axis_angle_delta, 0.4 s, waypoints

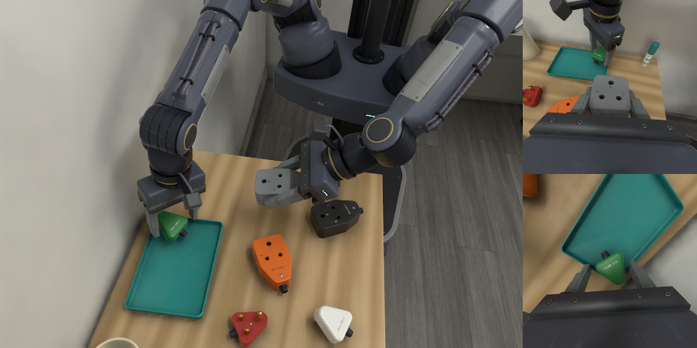R 674 -240 46, 12 -7 -99, 83 -55 14, 72. L 584 -70 119, 22 -77 -60, -96 -28 0, 60. Camera 1038 76 708, -61 -23 -76, -35 94 0

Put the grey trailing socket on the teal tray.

right position: -2.9 1.4 9.3; rotation: -0.55 -0.83 -0.09 0.1
left position: 4.7 -3.1 -0.8; rotation: -0.15 -0.11 0.98 9.7; gripper: 5.0
